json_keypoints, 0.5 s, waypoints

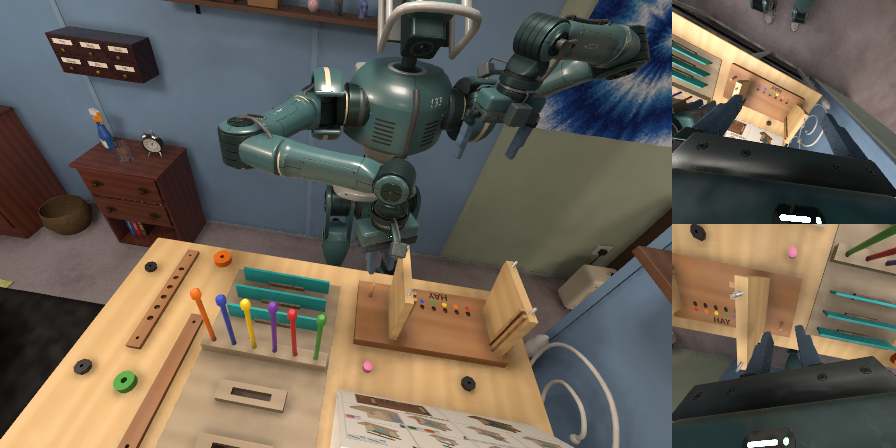R 473 -129 221, 5 6 -100, 15 -99 -5, 32. L 341 91 416, 0 0 -100, 0 100 0, 110. Base. Camera 858 -317 719, -71 15 -69, 13 99 9
{"right": {"points": [467.0, -136.4, 340.9, 469.2, -103.8, 222.6, 477.0, -154.9, 220.0]}, "left": {"points": [340.8, 91.5, 535.6, 340.8, 156.1, 415.5, 341.0, 26.1, 415.8]}, "base": [0.0, 0.0, 0.000]}

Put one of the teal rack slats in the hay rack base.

{"right": {"points": [407.0, -250.3, 296.6, 395.1, -215.8, 179.3, 434.8, -248.9, 177.0]}, "left": {"points": [340.7, 91.1, 535.5, 340.7, 156.0, 415.5, 340.9, 26.0, 415.6]}, "base": [0.0, -0.2, 0.000]}
